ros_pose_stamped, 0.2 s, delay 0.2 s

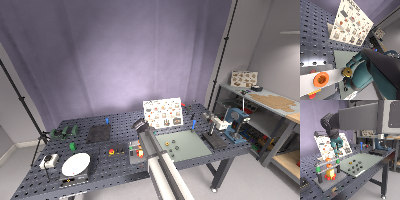R 729 82 1021, -6 -6 -100, 79 -61 -1, 32, tips 13 21 121, 24 66 123, 6 69 123, -8 28 65, -17 31 57. Base. Camera 44 161 1720, 88 -11 -47, -12 -99 0
pose: {position: {x: 0.7292, y: 0.0822, z: 1.0215}, orientation: {x: 0.897, y: 0.440, z: -0.041, w: 0.012}}
gripper: {position: 0.0316}
thumb: {thumb_x: 0.0127, thumb_y: 0.0209, thumb_z: 0.1215}
index: {index_x: 0.0239, index_y: 0.0663, index_z: 0.1234}
middle: {middle_x: 0.0064, middle_y: 0.0687, middle_z: 0.1227}
ring: {ring_x: -0.0079, ring_y: 0.0284, ring_z: 0.0655}
little: {little_x: -0.0169, little_y: 0.0311, little_z: 0.0570}
base: {forward: 0.0000, left: 0.0000, turn_left: 0.000}

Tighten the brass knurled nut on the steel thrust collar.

pose: {position: {x: 0.7282, y: 0.0846, z: 1.0211}, orientation: {x: 0.619, y: 0.785, z: -0.025, w: 0.023}}
gripper: {position: 0.0359}
thumb: {thumb_x: 0.0144, thumb_y: 0.0215, thumb_z: 0.1224}
index: {index_x: 0.0239, index_y: 0.0724, index_z: 0.1231}
middle: {middle_x: 0.0064, middle_y: 0.0725, middle_z: 0.1228}
ring: {ring_x: -0.0089, ring_y: 0.0311, ring_z: 0.0774}
little: {little_x: -0.0177, little_y: 0.0319, little_z: 0.0695}
